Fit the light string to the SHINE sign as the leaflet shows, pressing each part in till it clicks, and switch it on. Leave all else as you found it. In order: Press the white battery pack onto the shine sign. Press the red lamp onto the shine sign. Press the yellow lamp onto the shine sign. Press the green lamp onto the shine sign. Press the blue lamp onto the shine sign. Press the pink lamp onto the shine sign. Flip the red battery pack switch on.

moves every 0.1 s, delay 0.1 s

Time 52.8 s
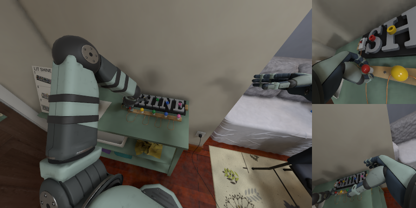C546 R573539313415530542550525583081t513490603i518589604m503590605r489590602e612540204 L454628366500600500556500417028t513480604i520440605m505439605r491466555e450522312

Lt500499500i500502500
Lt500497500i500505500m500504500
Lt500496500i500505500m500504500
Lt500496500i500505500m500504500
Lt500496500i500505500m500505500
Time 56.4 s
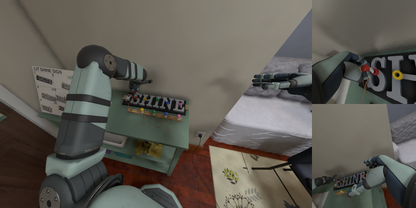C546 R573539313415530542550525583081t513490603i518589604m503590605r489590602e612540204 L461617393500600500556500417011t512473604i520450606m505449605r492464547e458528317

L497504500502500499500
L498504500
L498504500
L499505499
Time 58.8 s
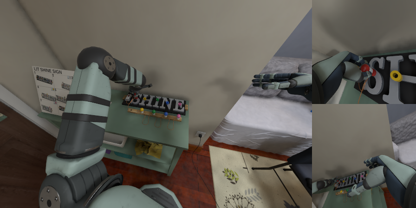C546 R573539313415530542550525583081t513490603i518589604m503590605r489590602e612540205 L460621393501599512556509417009t512472604i520450606m505450605r492463547e457530318

hold
hold
hold
L497503500
L497504500
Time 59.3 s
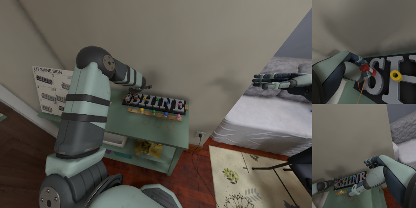C546 R573539313415530542550525583081t513490603i518589604m503590605r489590602e612540205 L460621393501599516556513418009t512472604i520450606m504450605r492463547e457529318

L497507499
L497509500
L497511500
L497513500
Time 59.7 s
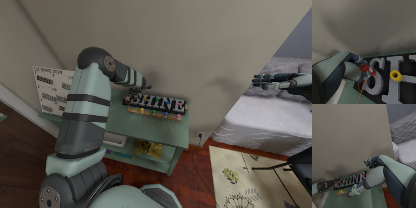C546 R573539313414530542550525583081t513490603i518589604m503590605r489590602e612540205 L460622394501599517556513418009t512472604i520450606m504451605r492463547e457530319

L497514499
L498513499
L498515499499500500500
L498518499
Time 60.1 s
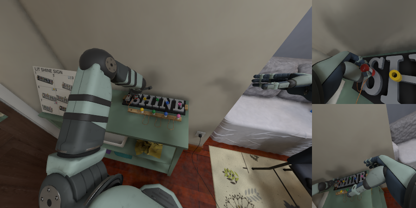C546 R573539313414530542550525583081t513490603i518589604m503590605r489590602e612540206 L460623394501598518556514418009t512472604i520450606m504450605r492463547e457531320

L498501500499500500500
hold
hold
hold
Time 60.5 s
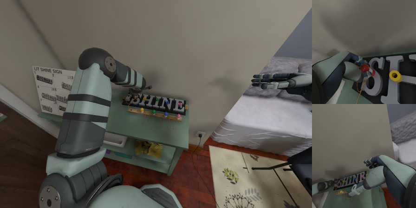C546 R573539313415530542550526583081t513490603i518589604m503590605r489590602e612539205 L460622393501599517556513418010t511473604i519451606m504451605r492463547e457530318

hold
hold
L498501498t503480493i499511496m500507497r500501500
L498501498499500500500t502493497i500501498m501499499r500502503
L498500499t501507499i500491499m501490500r500503506
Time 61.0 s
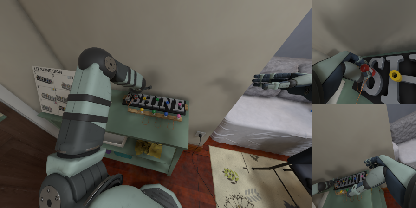C546 R573539313415530542550525583081t513490603i518589604m503590605r489590602e612540205 L460622393501599517556513418009t512472604i520450606m504451605r492464547e457530318

Lt500512500i500488499m501487500r500501505
Lt500514501i500487500m500487501r500501505
L499496499t500509501i500493501m500494501r500500504
L499487498t500503500i499498500
